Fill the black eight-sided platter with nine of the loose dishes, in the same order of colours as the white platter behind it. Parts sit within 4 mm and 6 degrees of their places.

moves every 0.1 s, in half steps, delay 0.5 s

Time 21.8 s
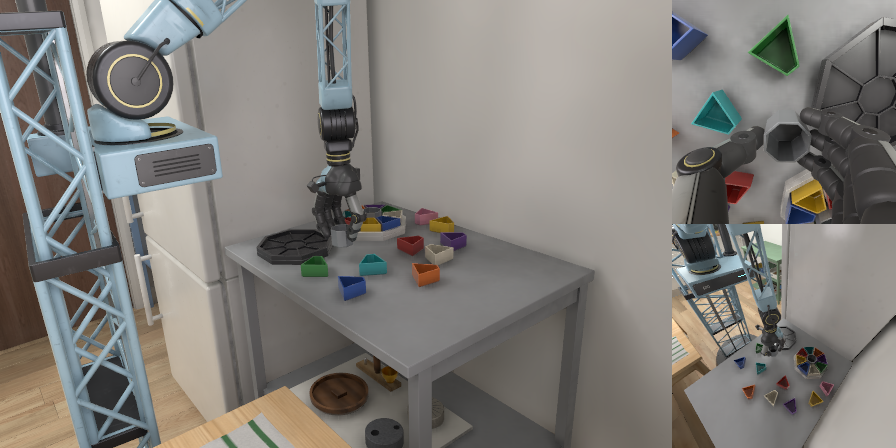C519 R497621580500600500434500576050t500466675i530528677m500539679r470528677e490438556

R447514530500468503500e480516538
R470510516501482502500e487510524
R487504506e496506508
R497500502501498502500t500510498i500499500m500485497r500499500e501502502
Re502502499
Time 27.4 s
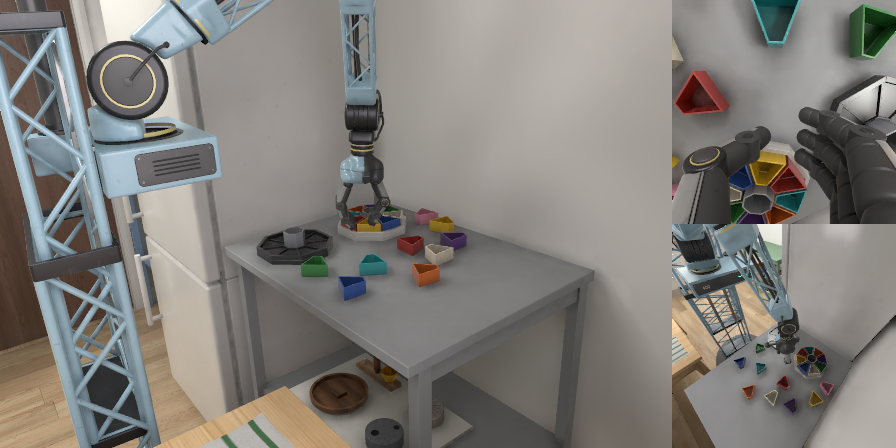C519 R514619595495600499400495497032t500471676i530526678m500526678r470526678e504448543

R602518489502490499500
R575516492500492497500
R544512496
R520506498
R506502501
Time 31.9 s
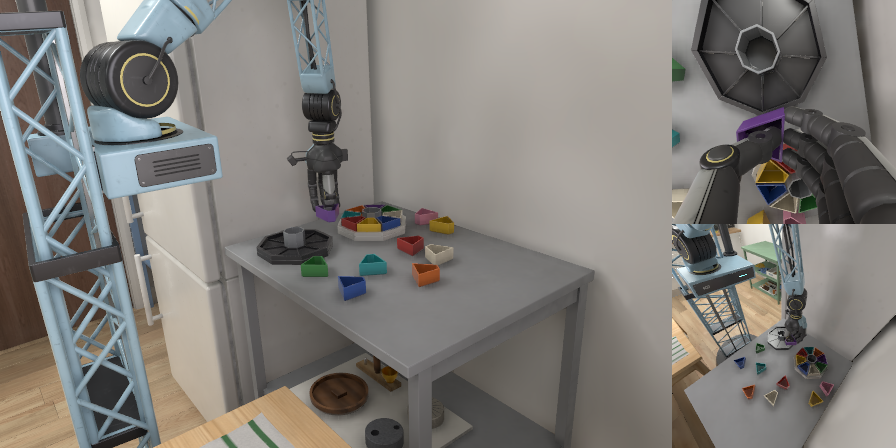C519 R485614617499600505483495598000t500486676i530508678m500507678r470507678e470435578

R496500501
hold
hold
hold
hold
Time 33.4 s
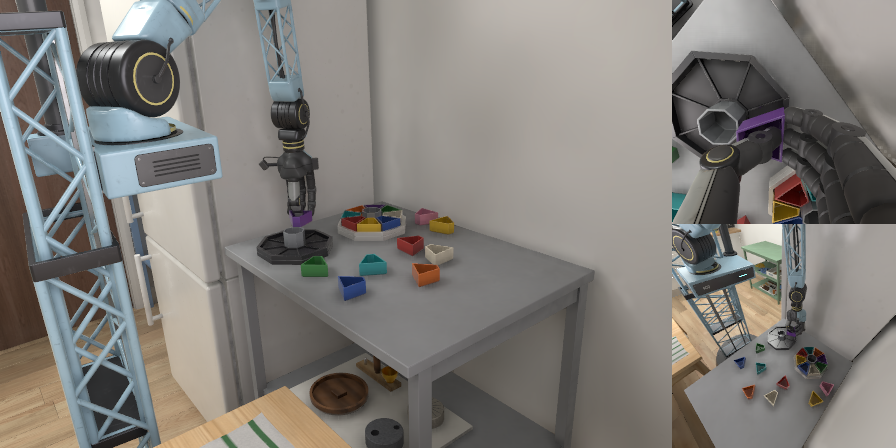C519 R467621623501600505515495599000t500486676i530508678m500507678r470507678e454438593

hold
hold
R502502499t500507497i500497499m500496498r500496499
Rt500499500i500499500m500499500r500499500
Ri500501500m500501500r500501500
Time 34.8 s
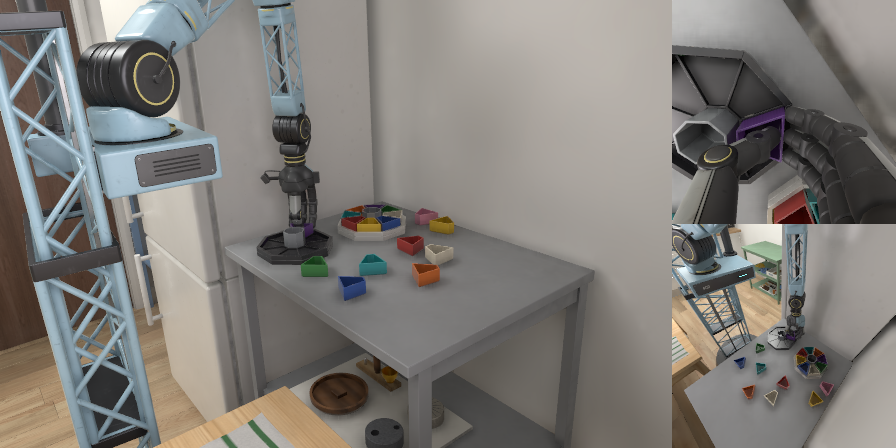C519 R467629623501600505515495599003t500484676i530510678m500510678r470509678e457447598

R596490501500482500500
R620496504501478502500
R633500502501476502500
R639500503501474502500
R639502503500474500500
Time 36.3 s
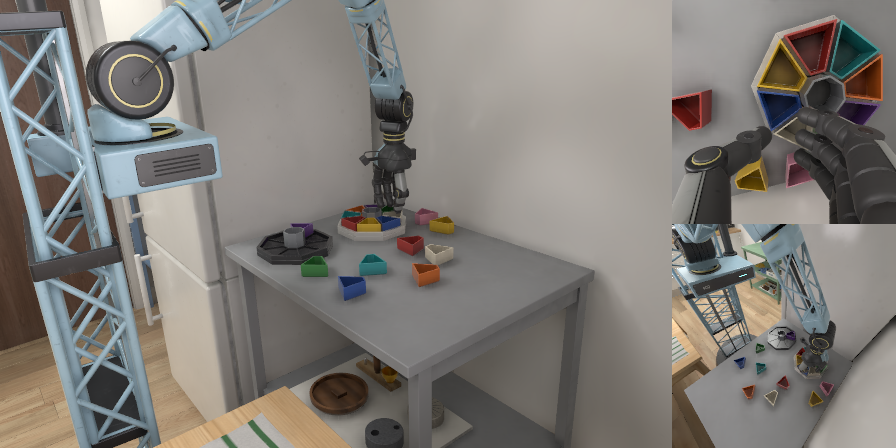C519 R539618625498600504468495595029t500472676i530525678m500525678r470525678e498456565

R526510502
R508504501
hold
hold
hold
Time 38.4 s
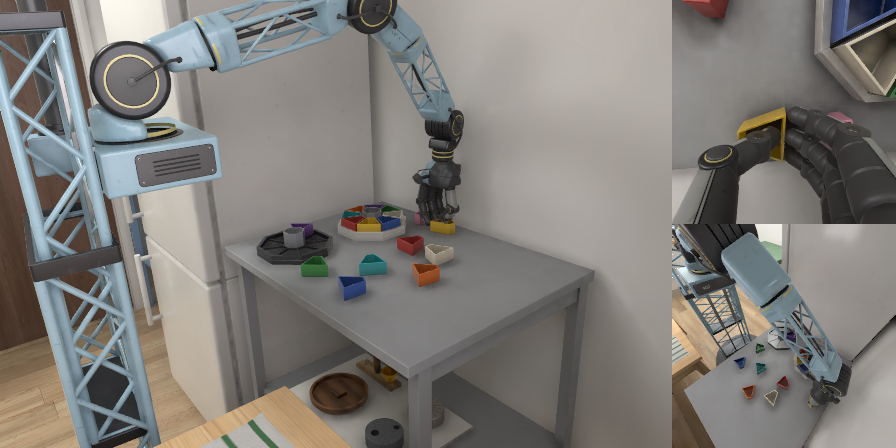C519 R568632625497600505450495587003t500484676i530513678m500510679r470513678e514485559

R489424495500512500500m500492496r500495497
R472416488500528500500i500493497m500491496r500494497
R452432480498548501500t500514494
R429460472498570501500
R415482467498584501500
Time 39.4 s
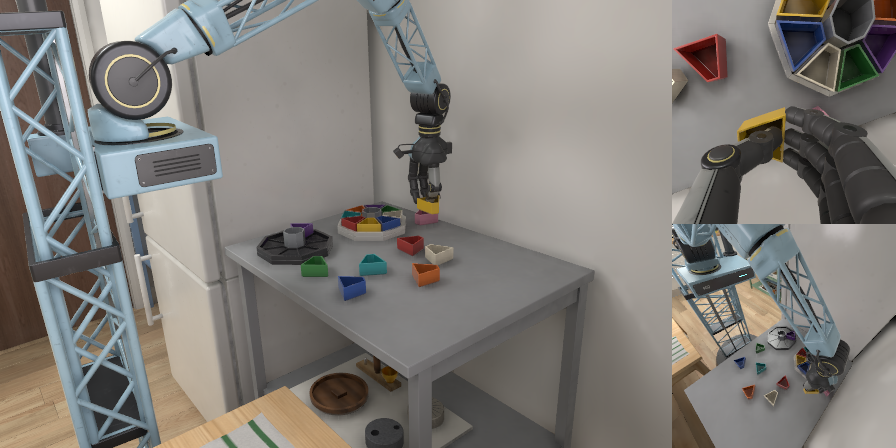C519 R560614622499600506480494598000t500487676i530509677m500508678r470509677e506462558

R404500460497596502500
R404500460497596502500
R405500462497596500500
R406500461497596500500
R405498462498596501500
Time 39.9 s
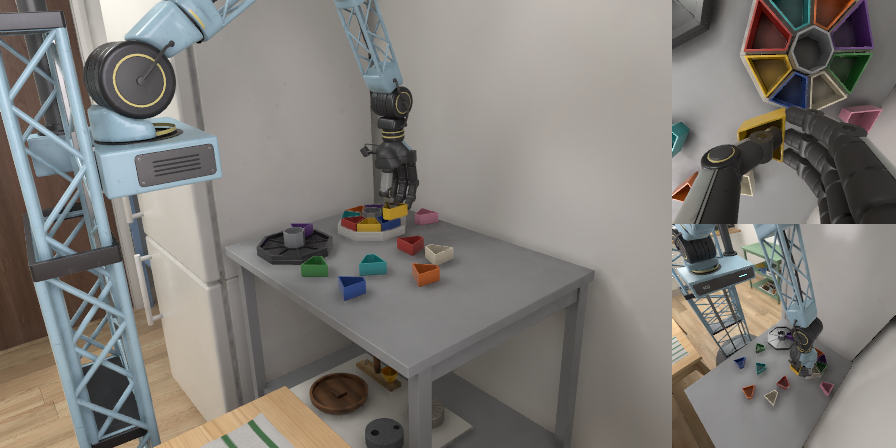C519 R533614610504600505566494575000t500487676i530509677m500508678r470509677e489445568

R405500459498596501500
R405498459498596501500
R404500460498596501500
R405500462498596501500
R406500461497596500500
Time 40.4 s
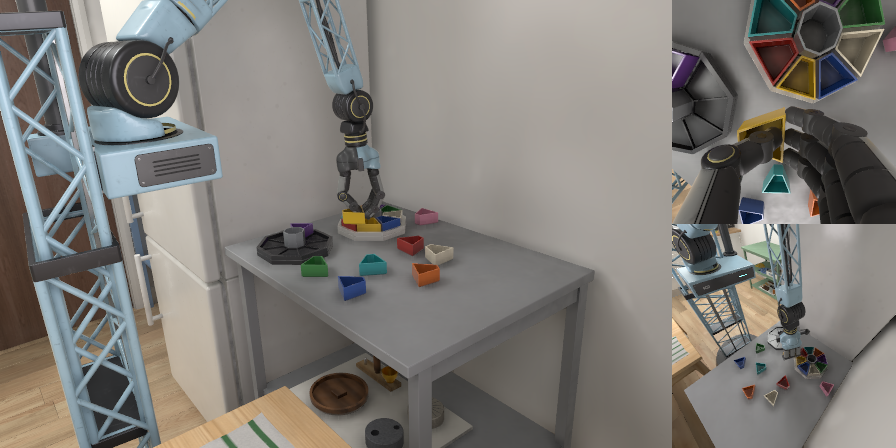C519 R512614601506600501599494509000t500487676i530509677m500508678r470509677e470437580

R406500461498596501500
R406502461498594501500
R414504461498588501500
R429506469498572501500
R444508476500556500500
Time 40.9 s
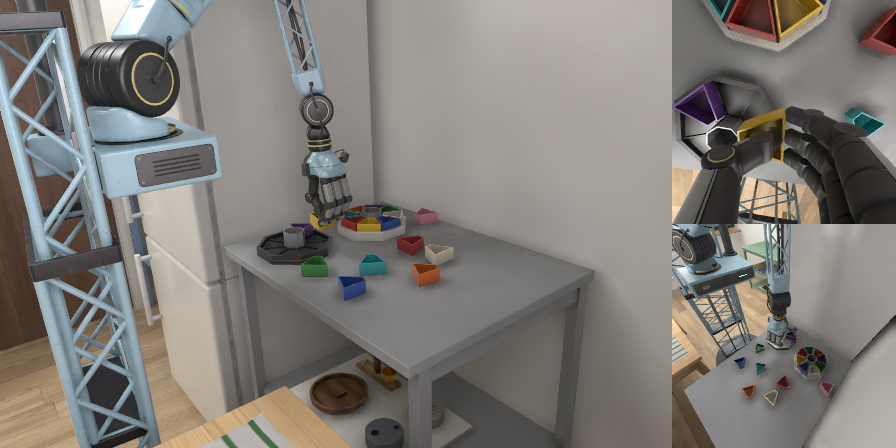C519 R488614591504600497572495431000t500487676i530509677m500508678r470509677e457432586

R464508484501536502500
R480504489501522502500
R490502497
hold
hold
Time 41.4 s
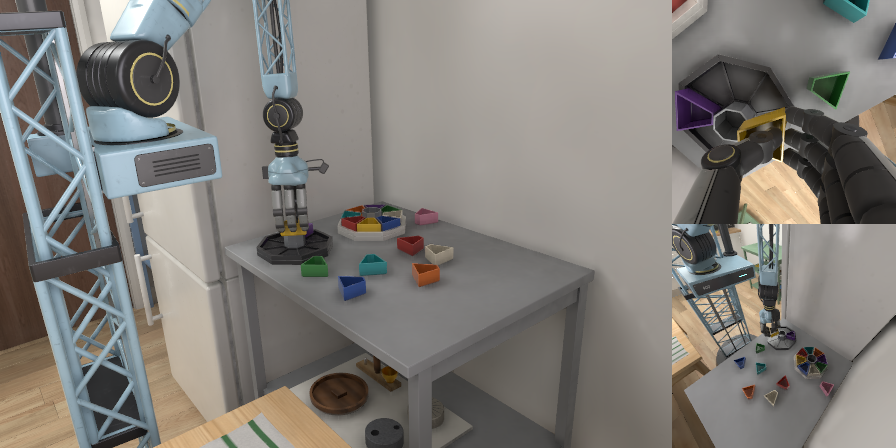C519 R464614581500600494497494400000t500487676i530509677m500508678r470509677e456430584

R502500499
hold
R500502500
R500510500
R500522500499498498500
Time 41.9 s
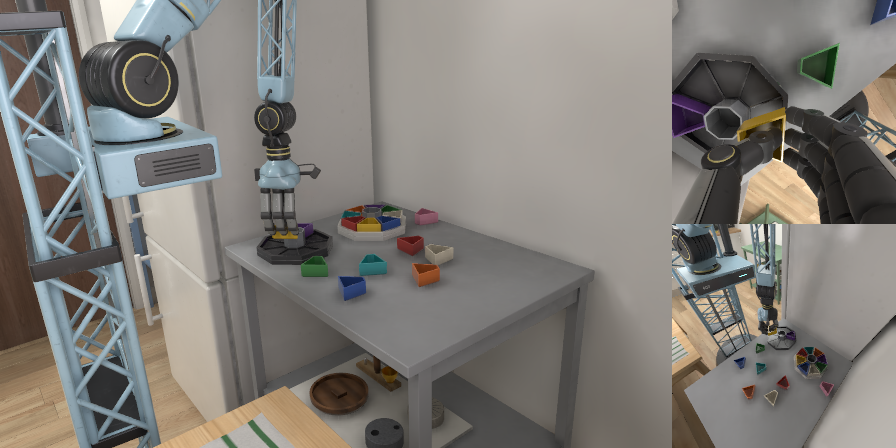C519 R460615579499600495484495401000t500487676i530509677m500508678r470509677e467431577

R502540499500498497500
R500550500
R500550500
R498542501i500494498m500490496r500495498
R498526501
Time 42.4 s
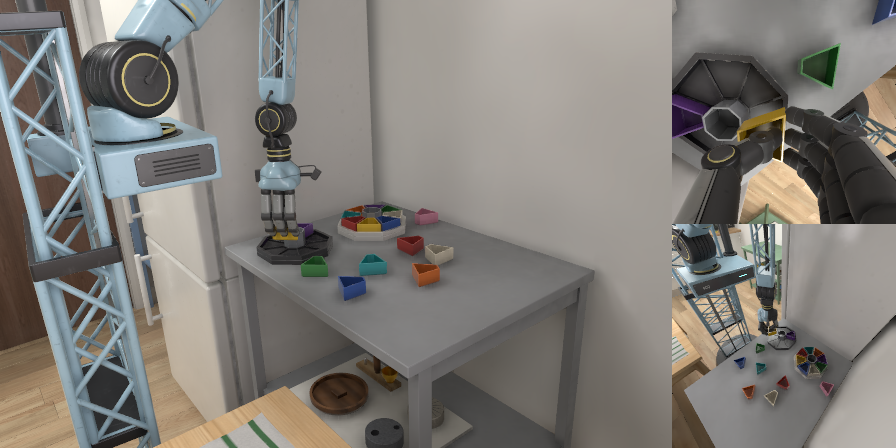C519 R460617579499600495484495401000t500487676i530509677m500508678r470509677e468432576

R500512500
R502502499
hold
hold
hold
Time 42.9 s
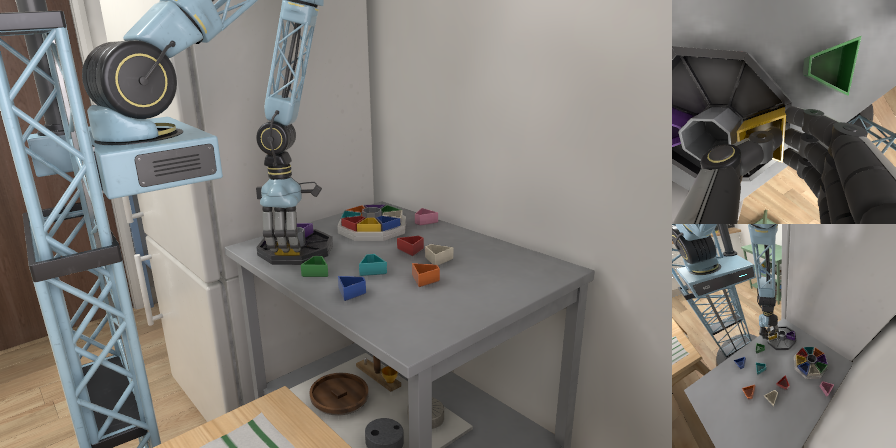C519 R460627579500600495485495401000t500487676i530509677m500508678r470509677e484446575

R499502498t500509496i500496498m500493497r500497499
Rt500502500i500499500m500498500r500499500
Rt500499500i500501500m500501500r500501500
Re493498507
R500498500t500499500i500501500m500501500r500501500
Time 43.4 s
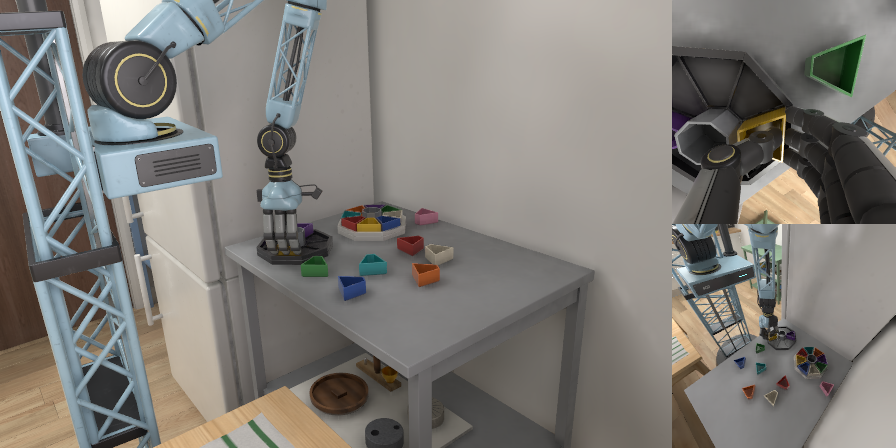C519 R460629579500600495485495401000t500488676i530509678m500508678r470509677e486448574

R500496500i500501500m500501500r500501500
R500490500t500496500i500504500m500504500r500504500
R502480499t500492499i500508500m500509499r500508500
R502460496500502500500t500488499i500511500m500512499r500511500
R509446489500508500500t500489500i500511500m500512500r500512500
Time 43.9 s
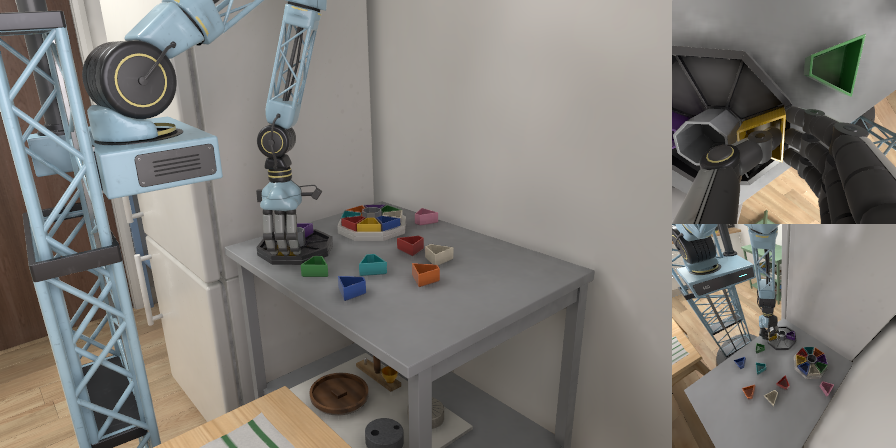C519 R460629579500600495485495401001t500486676i530510678m500510678r470510678e486448574

R521454468500522500500t500493500i500508500
R539474444500540500500
R559492417498560501500e550488418
R572498398500572503500e550492411
R575500388500580500500e550494404
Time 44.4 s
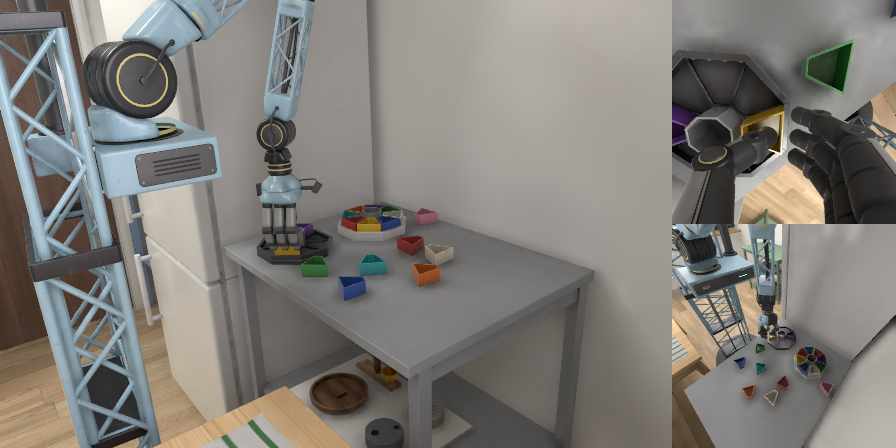C519 R461623579500600495484495401018t500478675i530519678m500519677r470518678e482442574

R578500384500582500500e550496397
R575504388500578500500e545500400
R570510397500572500500
R558516413498562501500
R553520426500554500500
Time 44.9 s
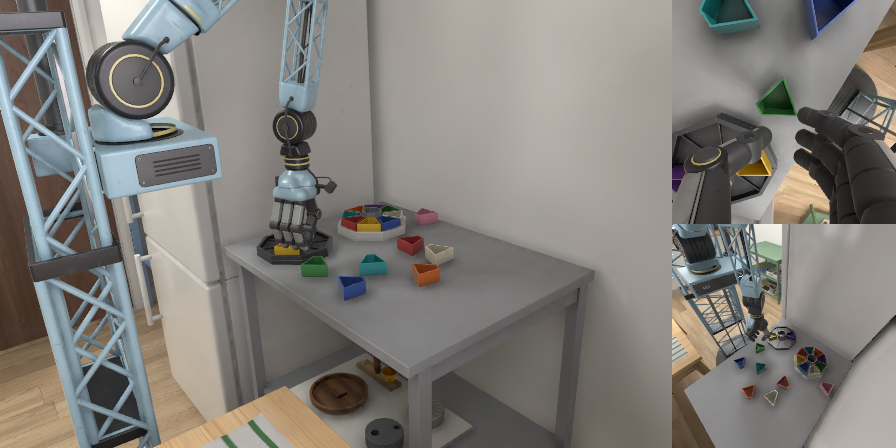C519 R474618561497600496442495419029t500473676i530525678m500525678r470525678e486435558

R538518449500538500500
R521512471499522498500
R506504488
hold
R500500500500500500500
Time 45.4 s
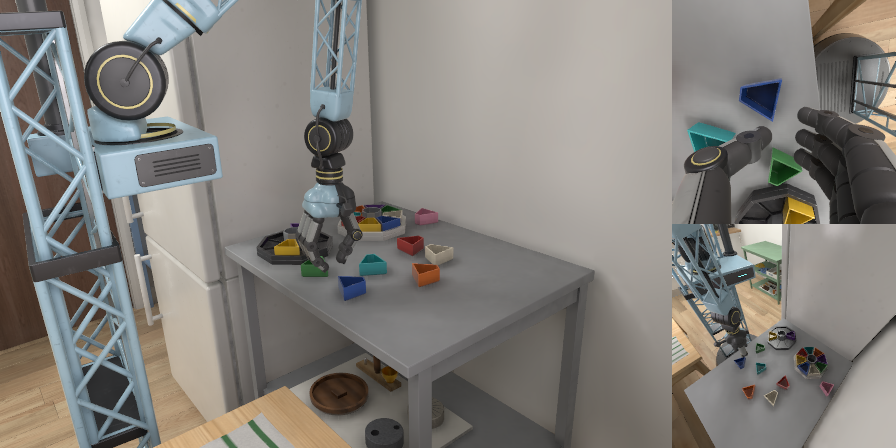C519 R491621535495600498405494468029t500473676i530525678m500525678r470525678e498436532

hold
hold
R501510502t500502500i500498500m500498500r500498500
R501524502500498500500t500504500i500495500m500495500r500496500
R501540502r500496500
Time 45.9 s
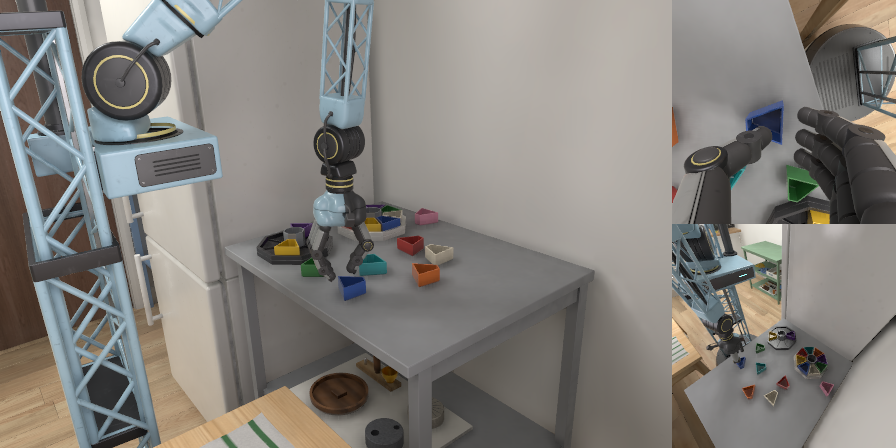C519 R495623529495600499402495482029t500473676i530525678m500525678r470525678e502438522

R501546502t500504500i500495500m500495500r500496500
R502538499t500504500i500495500m500495500r500496500
R500522500t500504500i500495500m500495500r500496500
R500508500t500504500i500495500m500495500r500496500
Rt500504500i500495500m500495500r500496500
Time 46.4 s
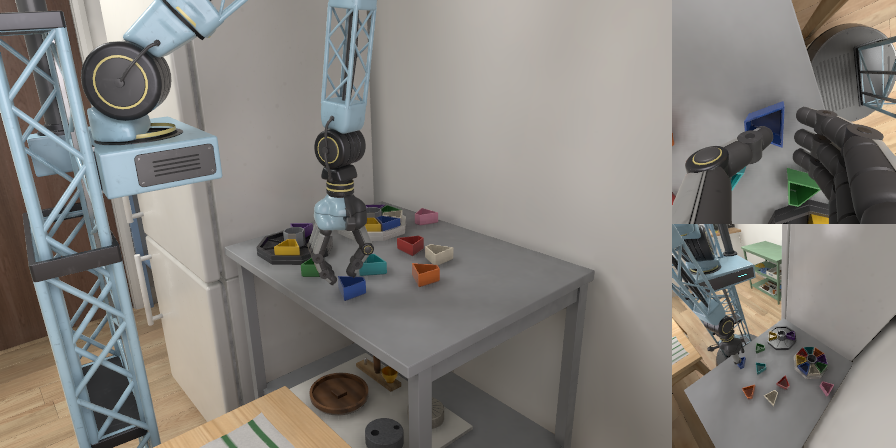C519 R495625529495600499402495482026t500474676i530523678m500523678r470524678e504441522

Rt500504500i500495500m500495500r500496500
Rt500504500i500495500m500495500r500496500
Rt500504500i500495500m500495500r500496500
Rt500504500i500495500m500495500r500495500
R500492500t500504500r500495500
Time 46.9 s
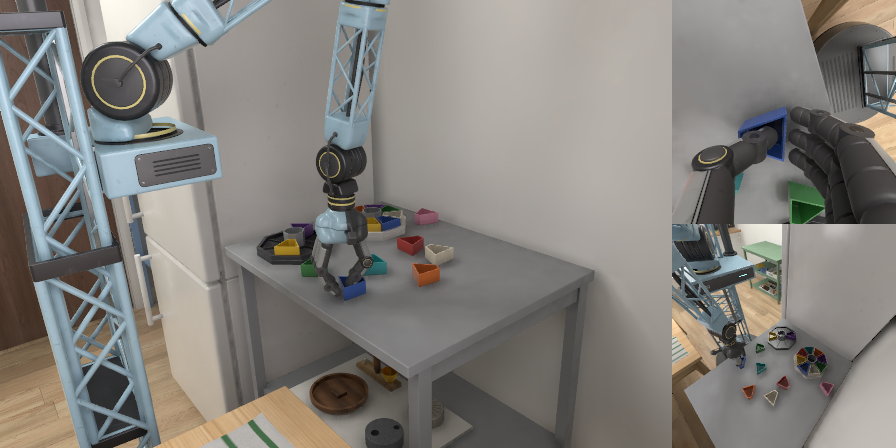C519 R495633529495600499402495482012t500480676i530515678m500515678r470517678e511449518

R500480500t500499500m500499500r500495500
R498452504500496500500t500502499m500498499r500499500
R496428508500490500500t500507497i500496498m500495498r500498499
R492422520500478500500t500514494i500494497m500493497r500497498
R487432534500466500500t500515494i500493497m500492497r500495498
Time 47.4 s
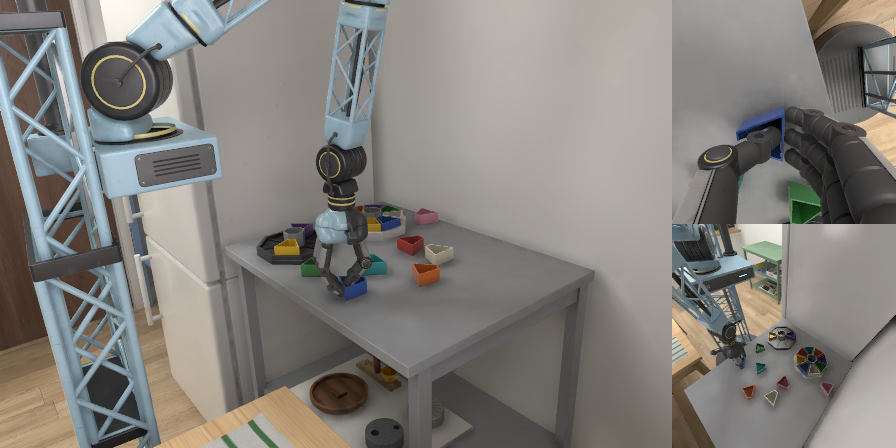C519 R496633529495600499402495482001t500485676i530509678m500509679r470511678e511449518

R482454551498446501500r500494497
R478474569498428501500
R471492581500414500500i500493497m500491496
R471498584500408500500
R470500582500408500500
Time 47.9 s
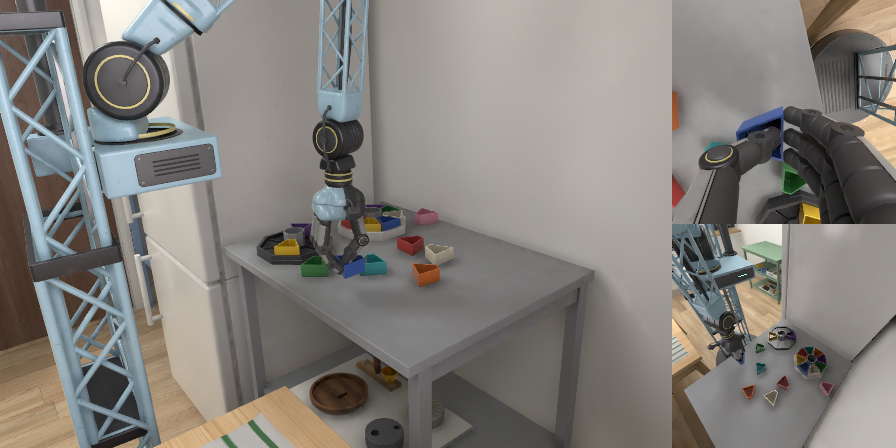C519 R494618532495600499404495471000t500486675i530507678m500508678r470510678e500436526

R471500587500408500500
R469502588500408500500
R471500587500406500500
R470502582500410500500
R471504581502414499500
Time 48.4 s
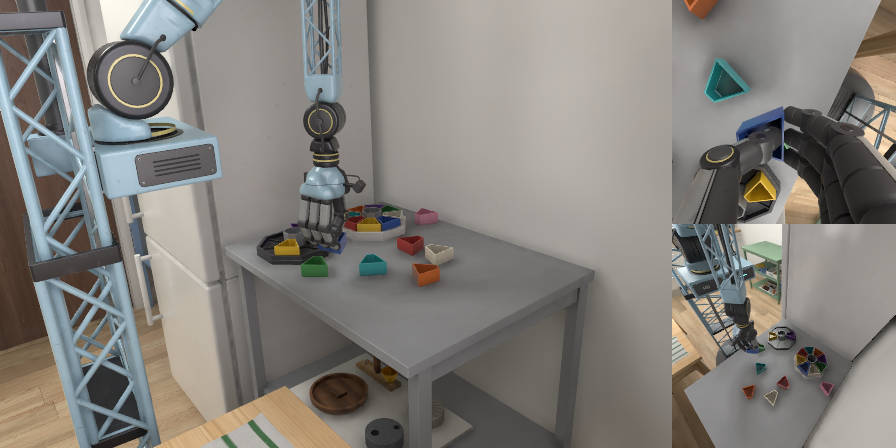C519 R488614550497600496444495417000t500487675i530507678m500508678r470509678e485429551

R475506569503424500500
R480508555503440500500
R488508535500460500500
R494506519500480500500
R499502508500492500500
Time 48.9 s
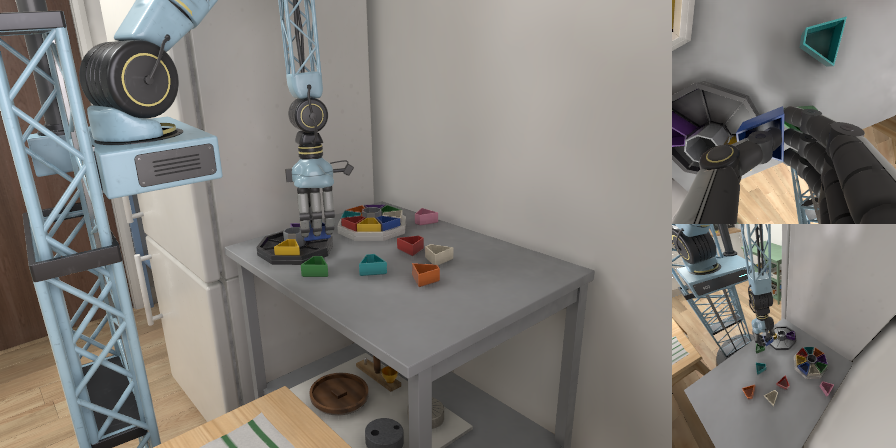C519 R481614570501600494514494401000t500487675i530507678m500508678r470509678e469430573

hold
hold
hold
R499508498500502500500
R499518498500504500500
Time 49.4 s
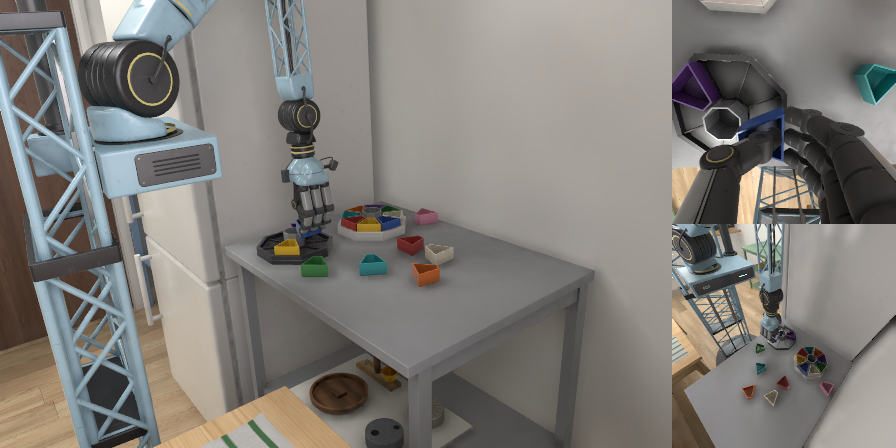C519 R477616583503600495557494418000t500487675i530507678m500508678r470509678e461432582

R498536501
R500548503500504500500
R499552498
R502546499
R500530500
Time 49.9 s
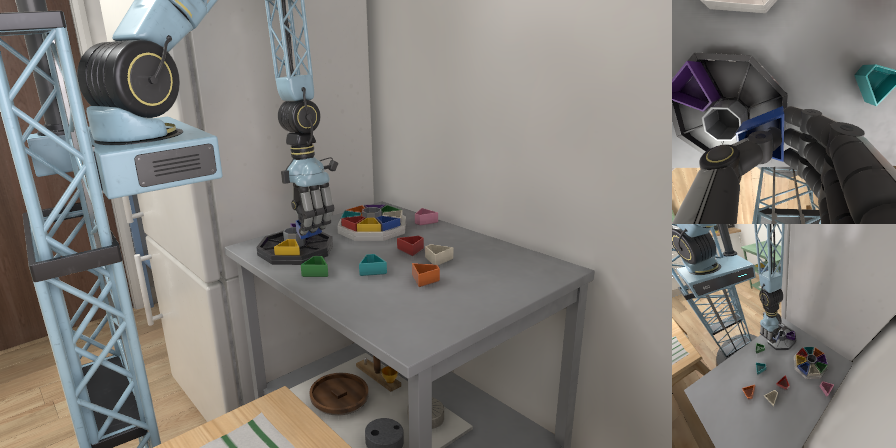C519 R477617583503600495557494418000t500487675i530507678m500508678r470509678e462432582

R500514500
R500504500
hold
hold
Rt500509496i500495498m500494497r500496498
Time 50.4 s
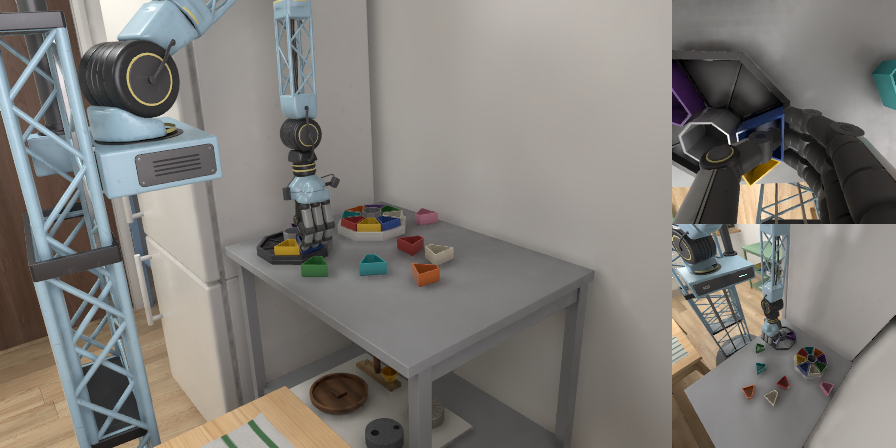C519 R477628583503600495555494417000t500487675i530507678m500508678r470509678e468443587

R499502498t500503498i500498499m500498499r500498499
Rt500499500i500501500m500501500r500501500
hold
R500500500t500499500i500501500m500501500r500501500
R500496500t500499500i500501500m500501500r500501500
R500490500t500497500i500503500m500503500r500503500
R499480498t500493500i500509500m500508500r500507500
R501462494500504500500t500489500i500513500m500512500r500510500
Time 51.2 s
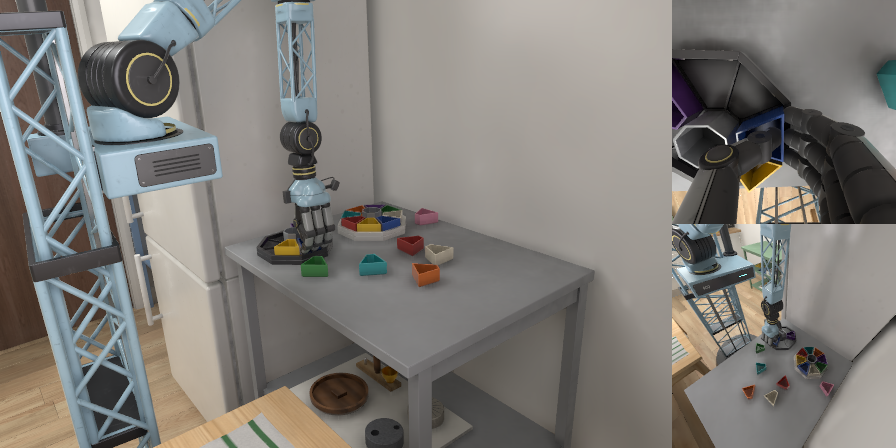C519 R477629583503600495555494417000t500486675i530507678m500508678r470510677e470445588

R502448486500510500500t500488500i500514500m500513500r500511500
R503454466500526500500t500492500r500508500
R507472444500544500500t500497500
R510494424500560500500
R511508412500568500500
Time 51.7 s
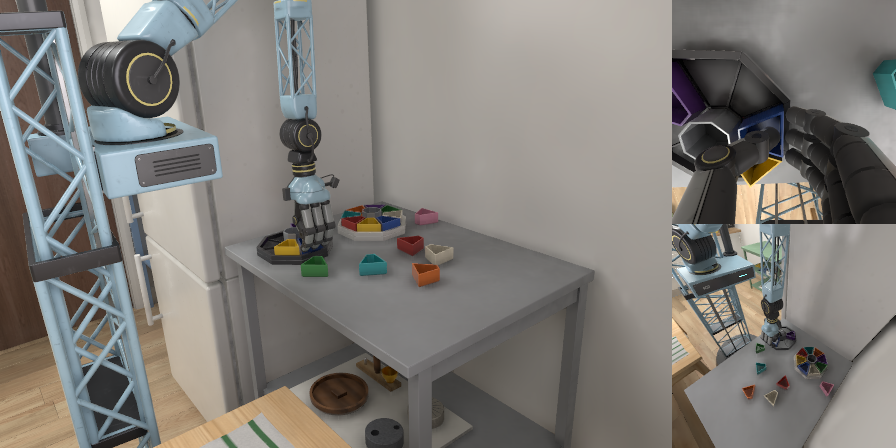C519 R476627583503600495555494417009t500481675i530513678m500514678r470515678e469443587

R508516414500566500500e577516432
R508520424500560500500e573520434
R506516447500542500500r500501500e553518450
R504510471500524500500
R502504489
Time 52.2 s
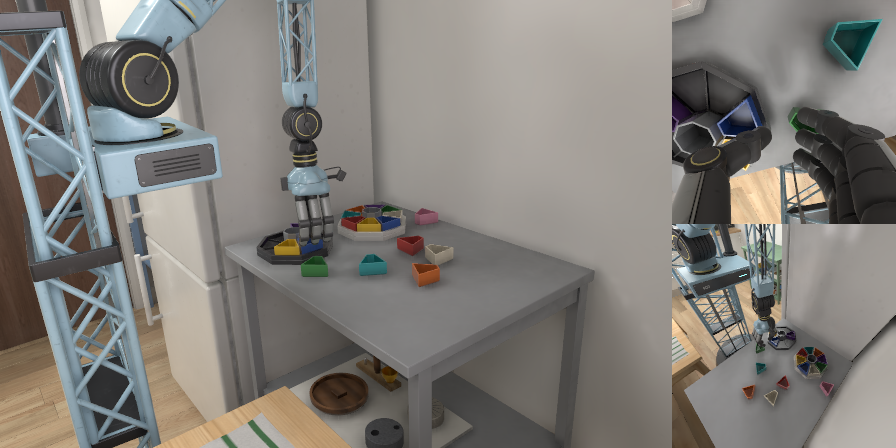C519 R478619570502600495524494403029t500472676i530525678m500525678r470524678e471434577

hold
R500500500
hold
hold
R499512498t500502500i500497500m500497500r500498500
